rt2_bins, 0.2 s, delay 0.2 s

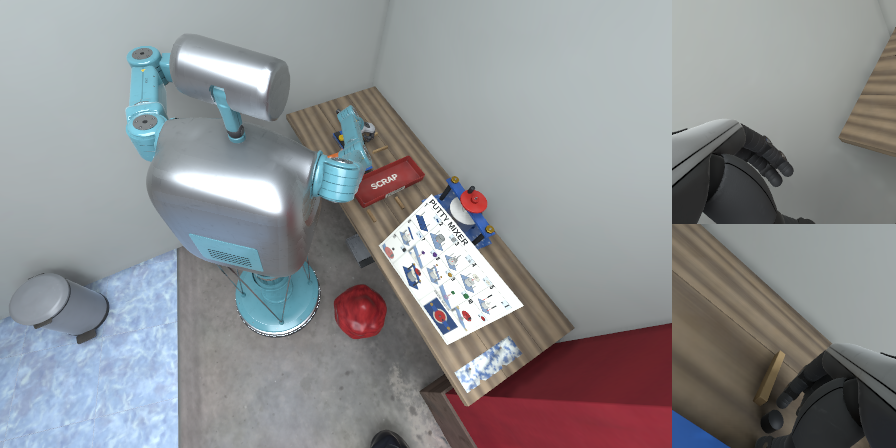R 611 -275 18, 1 -2 -100, 57 -82 2, 20, tips 15 23 124, 15 71 125, 6 43 74. L 423 132 277, 3 1 -100, -96 -29 -3, 46, tips 16 -16 125, 22 -77 125, 4 -77 125. Base. Camera -415 -286 1107, 46 3 -88, 22 -97 8

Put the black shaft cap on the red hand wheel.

0 128 128 128 128 128 128 214 128 132 128 128 124 128 128 128 128 128 128 128 128 128 128 132 128 128 128 128 128 128 128 128 128 128 128 128
